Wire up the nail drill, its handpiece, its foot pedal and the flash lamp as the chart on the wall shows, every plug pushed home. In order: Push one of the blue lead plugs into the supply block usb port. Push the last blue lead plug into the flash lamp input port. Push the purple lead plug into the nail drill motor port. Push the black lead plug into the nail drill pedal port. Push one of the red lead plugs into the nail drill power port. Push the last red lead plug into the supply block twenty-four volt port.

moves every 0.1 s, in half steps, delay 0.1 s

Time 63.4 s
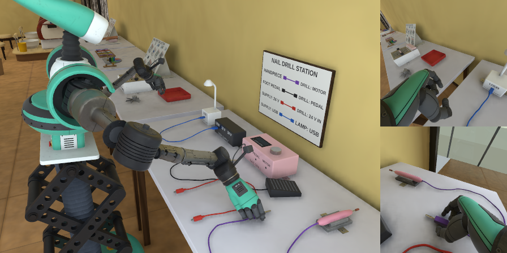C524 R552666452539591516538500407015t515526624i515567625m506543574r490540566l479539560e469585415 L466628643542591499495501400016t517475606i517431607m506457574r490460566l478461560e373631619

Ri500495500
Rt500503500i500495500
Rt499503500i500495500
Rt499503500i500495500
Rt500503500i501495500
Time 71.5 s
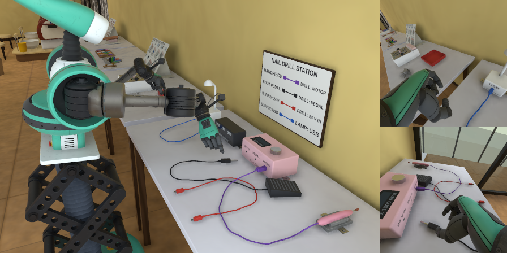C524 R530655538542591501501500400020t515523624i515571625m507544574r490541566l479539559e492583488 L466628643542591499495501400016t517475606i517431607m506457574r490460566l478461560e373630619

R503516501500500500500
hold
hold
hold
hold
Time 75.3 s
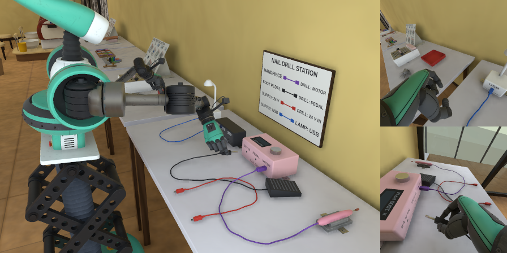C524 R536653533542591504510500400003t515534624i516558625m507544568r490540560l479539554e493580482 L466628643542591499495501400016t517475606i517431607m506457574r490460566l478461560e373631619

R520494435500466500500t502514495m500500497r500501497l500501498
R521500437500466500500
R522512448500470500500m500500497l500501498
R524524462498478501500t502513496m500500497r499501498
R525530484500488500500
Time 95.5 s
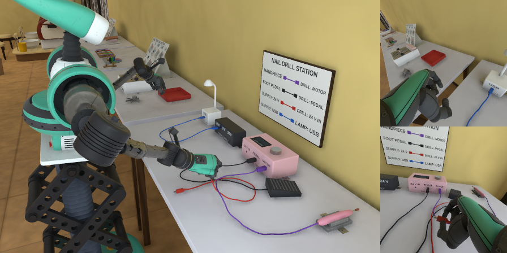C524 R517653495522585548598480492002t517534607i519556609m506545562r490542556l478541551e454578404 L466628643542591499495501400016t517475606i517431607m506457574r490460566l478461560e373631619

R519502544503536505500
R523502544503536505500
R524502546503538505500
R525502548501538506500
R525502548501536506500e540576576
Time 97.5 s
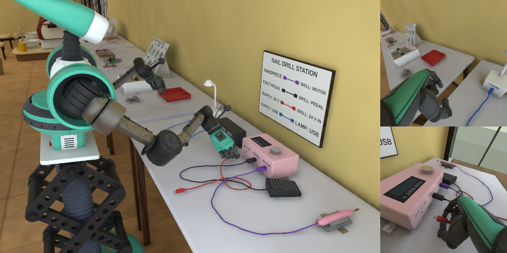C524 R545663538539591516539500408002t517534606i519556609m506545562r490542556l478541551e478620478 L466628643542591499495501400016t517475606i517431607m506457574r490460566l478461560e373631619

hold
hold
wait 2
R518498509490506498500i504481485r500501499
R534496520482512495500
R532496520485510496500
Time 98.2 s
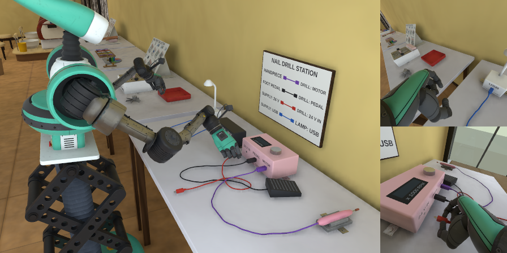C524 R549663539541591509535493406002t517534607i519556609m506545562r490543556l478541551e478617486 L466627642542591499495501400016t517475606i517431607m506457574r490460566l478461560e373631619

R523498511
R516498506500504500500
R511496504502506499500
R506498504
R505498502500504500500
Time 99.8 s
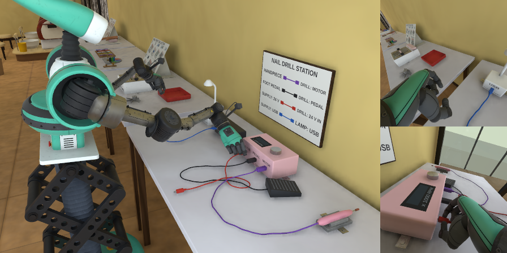C524 R555663542542591500522490403001t514535606i518557609m506545562r490543556l478541551e477609502 L465627643542591499495501400016t517475606i517431607m506457574r490460566l478461560e373631619

R518498505e504476518
R518498505t508517491e504474518
R514498502e502482514
Rt506518489i504481486e502492508
hold
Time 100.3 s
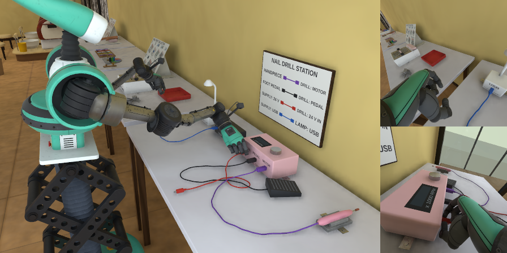C524 R557663543542591500522490403001t513535606i519557609m506545562r490543556l478541551e478606504 L465627643543590499495501400016t517475606i517431607m506457574r490460566l478461560e373631619

hold
R506500499502488499500t504510495i502490494
R500500496502476499500t501500500i500499500
R500500496501480502500t500499500i499501500
R501498497t500498500i499502500
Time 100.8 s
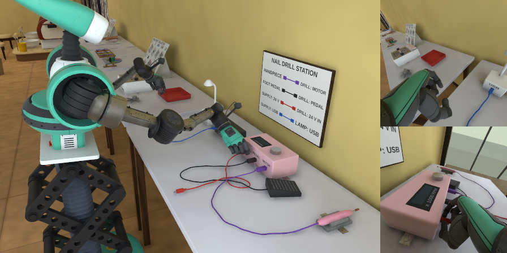C524 R557663543542591506533491406002t513534606i519557609m506545562r490543556l478541551e480610495 L466628643542591499495501400016t517475606i517431607m506457574r490460566l478461560e373631619

R496486497t500497501i500502500
R489472494t500497501i500503500
R478458486500498500500t501492500i499509499m500499504r500499504l500500502
R469454477500494500500t502492499i498510499m500498507r500499503l500499503
R470466461500482500500t503495499m500498507r500498507l501498506
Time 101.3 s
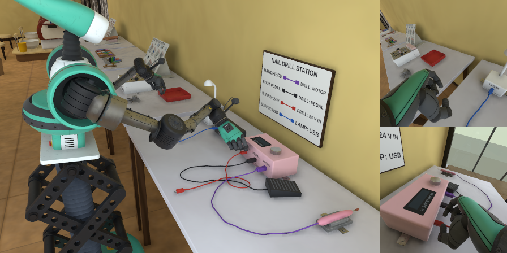C524 R552654540542591507536491407015t514526607i518566608m506544566r490542558l478541553e482612486 L466628643542591499495501400016t517475606i517431607m506457574r490460566l478461560e373631619

R475482448501470502500t502499500m500499507r500499504
R476494440501464502500m500500505l500500503
R476496440501462502500t501501500r500500502l500500502e496500383
R476498440501462502500t501500500
R478496440501462502500r500500502
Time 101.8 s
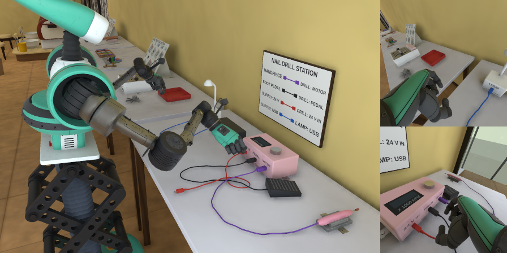C524 R545652525536591520563492423017t517525606i517569608m506543574r490541564l478540558e481613455 L466628643542591499495501400016t517475606i517431607m506457574r490460566l478461560e373631619

R479496441501464502500r500500502l500500501
R479496441501464502500
R477496442501462502500m500500501
R479496441501462502500
R479496441501462502500
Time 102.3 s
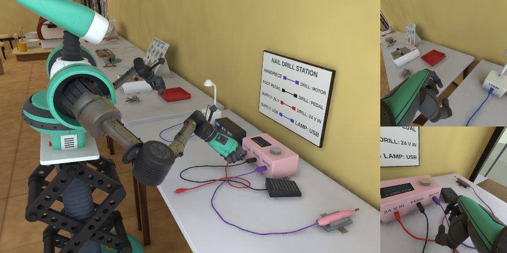C524 R539651510526591532586493450017t517525606i517569608m506543574r490541565l478539559e473604427 L466628643542591499495501400016t517475606i517431607m506457574r490460566l478461560e373631619

R479496441501462502500
R479494441501464502500
R479496441501464502500
R480496443501462502500
R480496443502462504500
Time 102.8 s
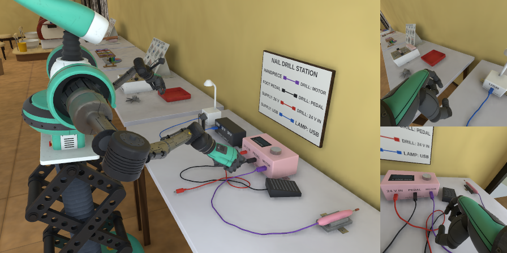C524 R532650494512591539598494483017t517525606i517569608m506543575r490541565l478539559e460585409 L466628643542591499495501400016t517475606i517431607m506457574r490460566l478461560e373631619

R479496441502462504500
R479496441501462502500
R481496445501464502500
R480496448501466502500
R484496457501472502500
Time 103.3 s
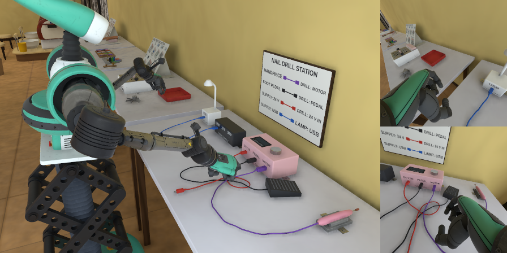C524 R526649479496591541598496518017t517525606i517569608m506543575r490541565l478539559e449567403 L466628643542591499495501400016t517475606i517431607m506457574r490460566l478461560e373631619

R489496468501478502500
R492498473500482500500
R490498474500482500500
R486498467501478502500
R483496459501470502500
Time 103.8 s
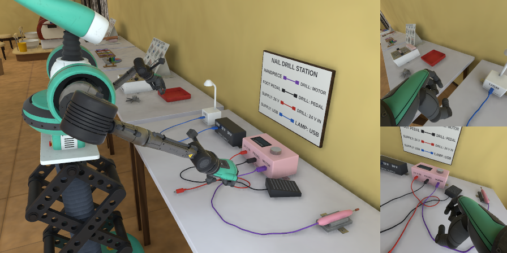C524 R523648470489591539593496536017t517525606i517569608m506543575r490541565l478540559e446562402 L466628643542591499495501400016t517475606i517431607m506457574r490460566l478461560e373631619

R480496454501464502500
R479496450501462502500
R478496448500462500500
R477494447500462500500
R476494445499460503500
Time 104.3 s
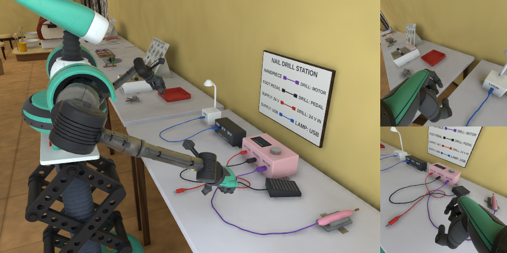C524 R517647456476591533576496565017t517525606i517569608m506543575r490541565l478539559e441566400 L466628643542591499495501400016t517475606i517431607m506457574r490460566l478461560e373631619

R478496444499460503500
R479498446498462501500
R477498447498462501500
R477496447499462503500
R477496447497462504500
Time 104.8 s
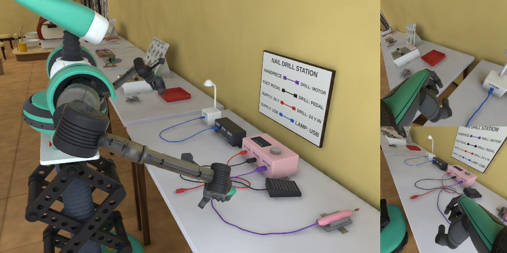C524 R510646440465591522548497588017t517525606i517569608m506543575r490541565l478540559e444568400 L466628643542591499495501400016t517475606i517431607m506457574r490460566l478461560e373631619

R477498447496462502500
R477498447498462501500
R477496447499462503500
R477496447497462504500
R477498447497464504500
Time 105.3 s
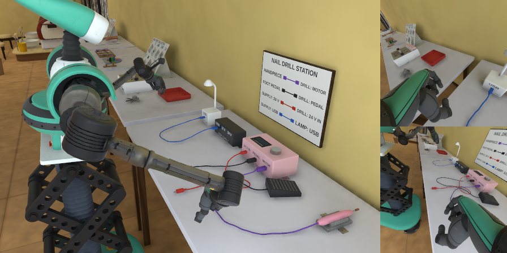C524 R504645425459591507514499599017t517525606i517569608m506543575r490541565l478539559e447571402 L466628643542591499495501400016t517475606i517431607m506457574r490460566l478461560e373631619

R480498452499466503500
R483498459498472501500
R488498470498480501500
R492498484498488501500
R497500495498494501500
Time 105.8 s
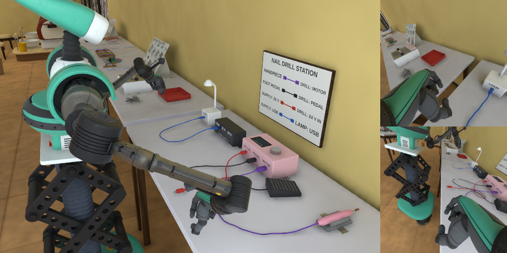C524 R500645415458591497492499600017t517525606i517569608m506543575r490541565l478539559e450572402 L466628643542591499495501400016t517475606i517431607m506457574r490460566l478461560e373631619

R499500498
hold
hold
B500503502
B498512509
B495524518
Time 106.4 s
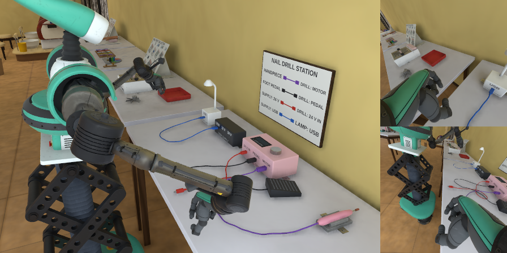C524 R500645417457590496490499599017t517525606i517569608m506543575r490541565l478539559e450573405 L464627644542591500497501400016t517475606i517431607m506457574r490460566l478461560e371631621

B493535525
B493540529
B493540530
B493535527
B495526519
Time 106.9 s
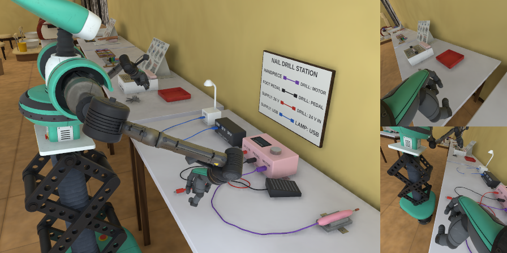C524 R497644447458590491480500598017t517525606i517569608m506543575r490541565l478539559e450573428 L438628670542591503507500400016t517475606i517431607m506457574r490460566l478461560e349631635

B498513510
B499509507
B499518513
B498530522
B498539529
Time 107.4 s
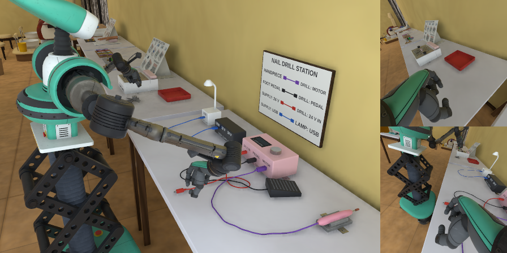C524 R497646460458590490474499597017t517525606i517569608m506543575r490541565l478539559e449573441 L426627679541591507512502401016t517475606i517431607m506457574r490460566l478461560e337631641

B498543531
B498540529
B498530523
B499516513
hold
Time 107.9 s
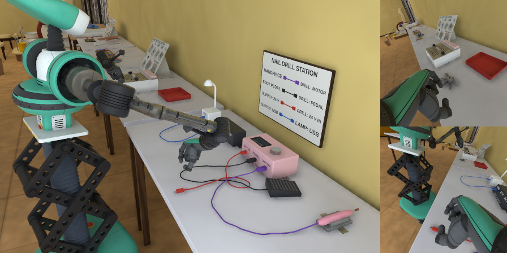C524 R492644489460591485466500594017t517525606i517569608m506543575r490541565l478539559e448573463 L401628700542590509521500402016t517475606i517431607m506457574r490460566l478461560e318631652

hold
hold
hold
hold
hold
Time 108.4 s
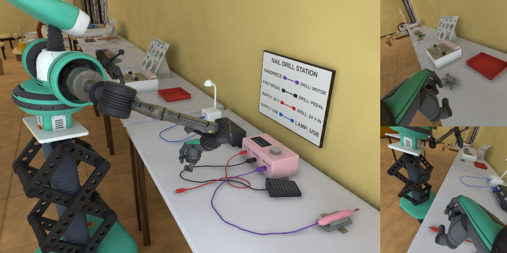C524 R492644488460590486466500594017t517525606i517569608m506543575r490541565l478540559e448573463 L401628699541591510521501402016t517475606i517431607m506457574r490460566l478461560e318631652

hold
hold
hold
hold
R501514502
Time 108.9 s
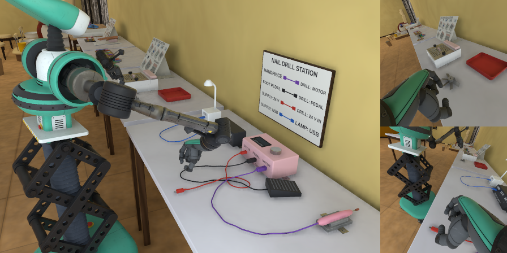C524 R493645488460590486466500594017t517525606i517569608m506543575r490541565l478540559e448573463 L402628699541591510521501402016t517475606i517431607m506457574r490460566l478461560e318631652

R505532502
R507552501
R508562503
R508556503499498498500
R505542502
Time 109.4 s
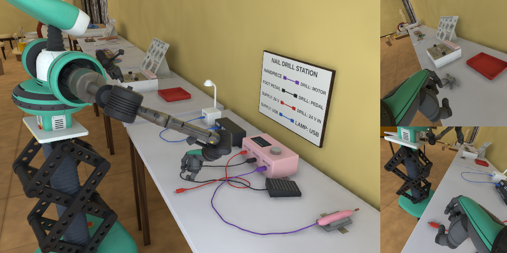C524 R494658488460590485465500594017t517525606i517569608m506543575r490541565l478539559e453579467 L402628699541591510521501402016t517475606i517431607m506457574r490460566l478461560e318631652

R503526501
R503514501
hold
hold
hold
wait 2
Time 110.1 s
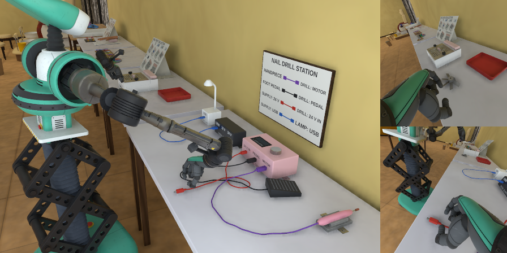C524 R495662489460591485465500594017t517525606i517569608m506543575r490541565l478539559e454581469 L401628699541591510521501402016t517475606i517431607m506457574r490460566l478461560e318631652

R490510498
R482520495
R481522493
R483522497
R488522497
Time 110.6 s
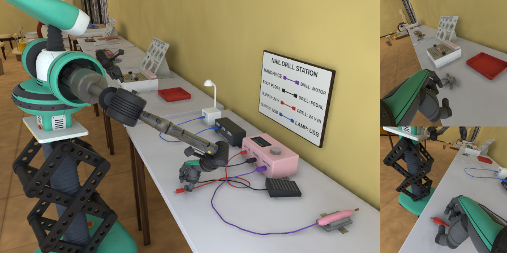C524 R491666488460591485465500594017t517525606i517569608m506543575r490541565l478539559e453581468 L401628699541591510521501402016t517475606i517431607m506457574r490460566l478461560e318631652

R492520497
R492518497
R492518497
hold
R500502500500502500500
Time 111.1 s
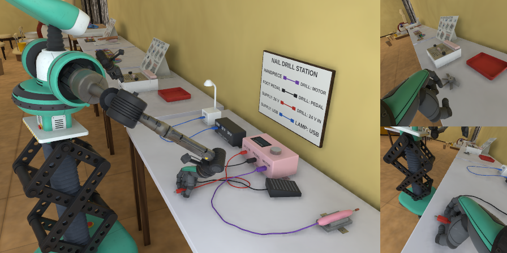C524 R489671487460591485465500594017t517524606i517569608m506543575r490541565l478539559e453582468 L401628699541591510521501402016t517475606i517431607m506457574r490460566l478461560e318631652

hold
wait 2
R500498500t500503500i500497500
R500496500t501505500i501495500
Ri501495500
Rt500503500i501495500
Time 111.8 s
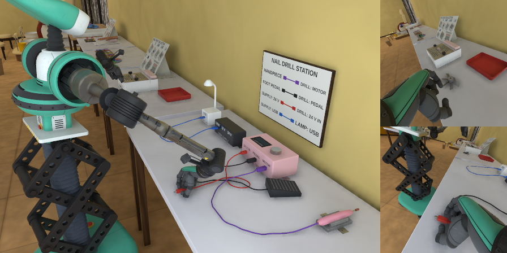C524 R489671487460591485466500594012t518528607i518566608m506543575r490541565l478540559e453581468 L402628699541591510521501402016t517475606i517431607m506457574r490460566l478461560e318631652

Ri501495500
Rt499502500i500495500
Rt500502500i500495500
Rt500503500i500495500
Rt500504500i500495500
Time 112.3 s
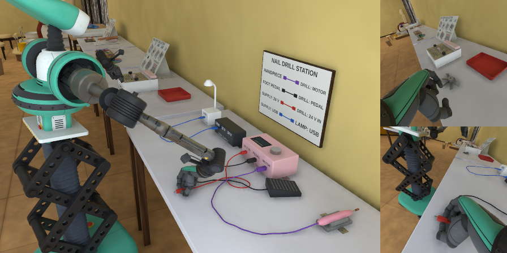C524 R489671487460591485466500594004t517532607i518558608m506543575r490541565l478540559e453581468 L401628699541591510521501402016t517475606i517431607m506457574r490460566l478461560e318631652

Rt500503500i500499500
Rt500501498i500498498m500500499
Rt501503497i501495496m500500497r500500498l501500498
Rt501506496i502492495r500500497
Rt502512494i503488492m500500497l501500497
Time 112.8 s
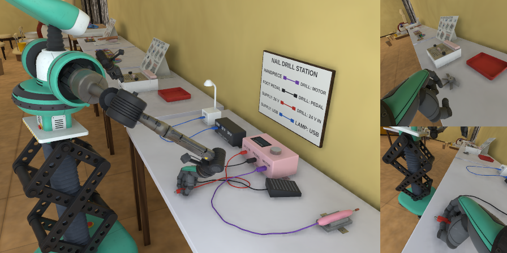C524 R489671487460591485466500594002t518533606i519557608m507543573r490541564l479540558e453581468 L401628699541591510521501402016t517475606i517431607m506457574r490460566l478461560e318631652

Rt502517490i504483488m500500497r500500497
Rm500500497r500500497l500500498
Rt501518490i504481488m500500497l500500498
Rm500500497r500500497l500501498e497502499
R500498500m500500497l500501498
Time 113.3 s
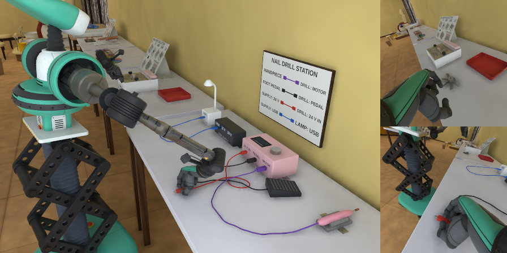C524 R490671487460591485466500594001t518534606i519556608m507543568r490541560l479540554e453582468 L401628699541591510521501402016t517475606i517431607m506457574r490460566l478461560e318631652

Re497502499
Rt502519489m500500497r500501498l500501498e497506499
Re494512496
hold
Ri504481486m500501499r499501499l500501499e493514494
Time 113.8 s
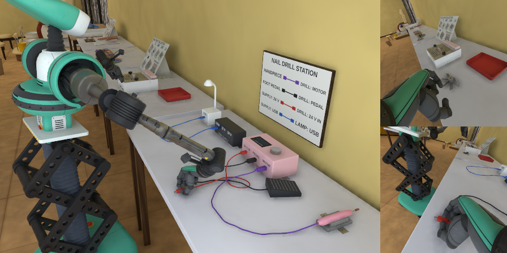C524 R489670487460591485466500594001t517534607i519556609m507544564r490541557l478541552e452583467 L401627699541591510521501402016t517475606i517431607m506457574r490460566l478461560e318631652

hold
Re494512496
R501500502e491518495
Re486524493
Re489528494
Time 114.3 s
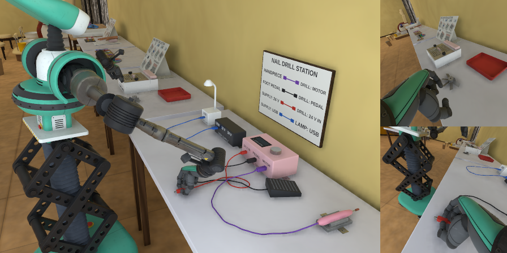C524 R489671487460591486466500594001t517534607i519556609m507544563r490542556l478542551e449588466 L401628699541591510521501402016t517475606i517431607m506457574r490460566l478461560e318631652

Re482534495
Re481542498
Re480546500
Re482548504
R498498501e483546506
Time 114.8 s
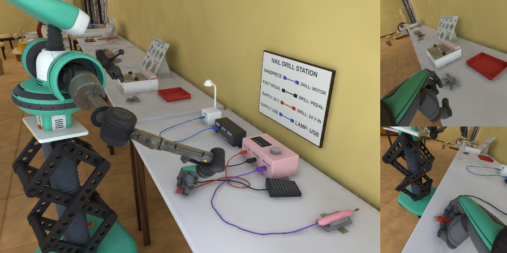C524 R490670487460591486466500594001t517534607i519556609m507544563r490542556l478542551e444599465 L401628699541591510521501402016t517475606i517431607m506457574r490460566l478461560e318631652

R498484501e487522500
R500464500e495486489
R503442505500506500500e500462480
R506432513500514500500e491468480
R511452524501524502500
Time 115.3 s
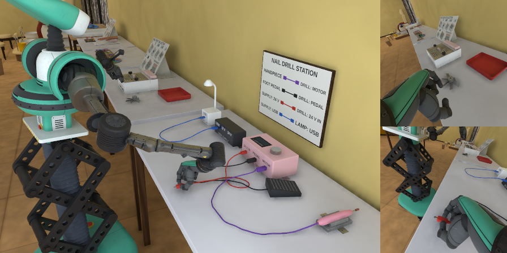C524 R490661488460591487469500595001t517534607i519556609m507544563r490542556l478542551e441596462 L402628699541591510521501402016t517475606i517431607m506457574r490460566l478461560e318631652

R513482532501532502500
R515496533500538500500
R515498533500538500500
R515498533500538500500
R515498533500538500500
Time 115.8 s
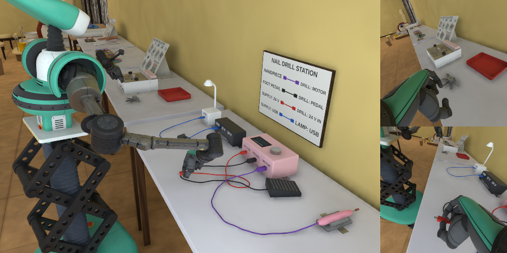C524 R494657497458591500500500600001t517534607i519556609m507544563r490542556l478542551e437600461 L402628699541591510521501402016t517475606i517431607m506457574r490460566l478461560e318631652

R514498533500538500500
R514496533502538499500
R515496533502538499500
R515498533500538500500
R514498533500538500500
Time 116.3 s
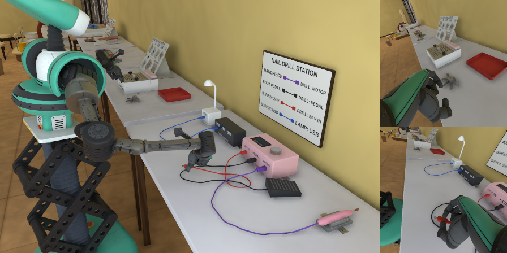C524 R498656506460590515536500593001t517534607i519556609m507544563r490542556l478542551e430606460 L401628699541591510521501402016t517475606i517431607m506457574r490460566l478461560e318631652

R514496533499538498500
R514498533499538498500
R514498533502538499500
R514498533502538499500
R512498534500538500500
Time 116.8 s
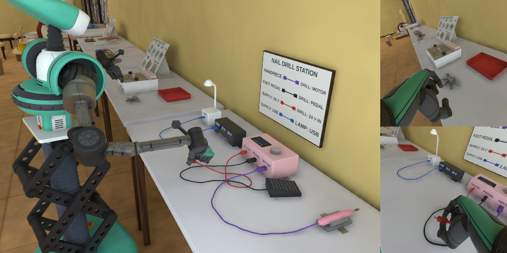C524 R502655516468590528567500575001t517534607i519556609m507544563r490542556l478542551e423609460 L401628699541591510521501402016t517475606i517431607m506457574r490460566l478461560e318631652

R512496534500538500500
R514498533499538498500
R514498533499538498500
R512498534500538500500
R512500534500540500500
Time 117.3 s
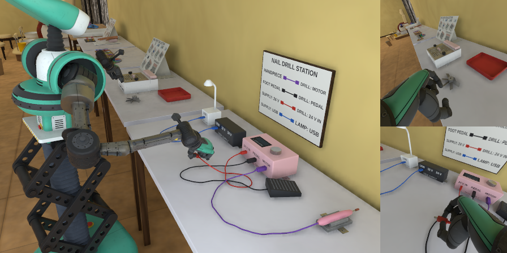C524 R506655526480591537589500546001t517534607i519556609m507544563r490542556l478542551e419610459 L401628699541591510521501402016t517475606i517431607m506457574r490460566l478461560e318631652

R514500535500540500500
R513500536500538500500
R513500536500538500500
R513500536500538500500
R512500534499538498500
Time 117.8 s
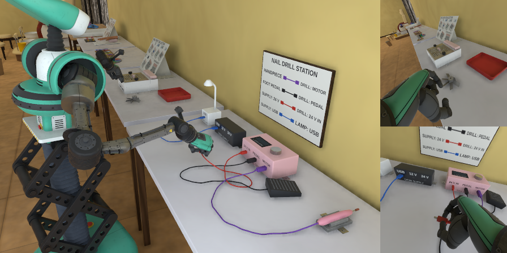C524 R510655536494590542599501512001t517534607i519556609m507544563r490542556l478542551e421613461 L401628699541591510521501402016t517475606i517431607m506457574r490460566l478461560e318631652

R514500535499540498500
R514500535500540500500
R513500536500538500500
R513500536500538500500
R513500536499538498500
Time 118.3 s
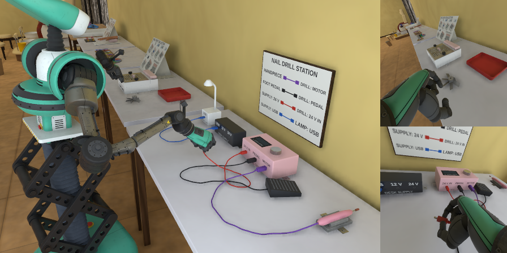C524 R515655546510590541597501476001t517534607i519556609m507544563r490542556l478542551e427623472 L401628699541591510521501402016t517475606i517431607m506457574r490460566l478461560e318631652

R513502536499538498500e535530554
R513502536500538500500
R513500536500538500500
R513500538500538500500
R513502538498538501500
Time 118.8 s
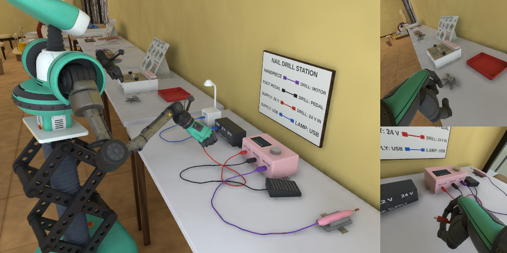C524 R519655555524590535582500443001t517534607i519556609m507544563r490542556l478542551e435632489 L402628699541591510521501402016t517475606i517431607m506457574r490460566l478461560e318631652

R512502539498538501500
R512500539500538500500
R514500540500538500500
R514502540500538500500
R515508537500536500500
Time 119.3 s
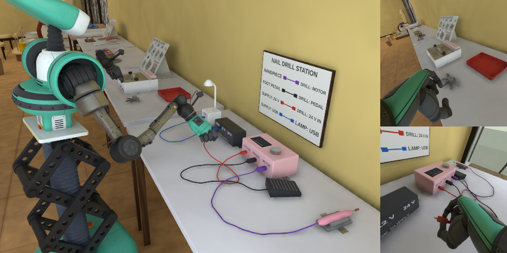C524 R524656566536591523553501415001t517534607i519556609m507544563r490542556l478542551e442636512 L401628699541591510521501402016t517475606i517431607m506457574r490460566l478461560e318631652

R519516535500532500500
R522526527499520498500
R524536518499508498500
R519526509500502500500e510492513
R513510505t504518489i505481485r500501499
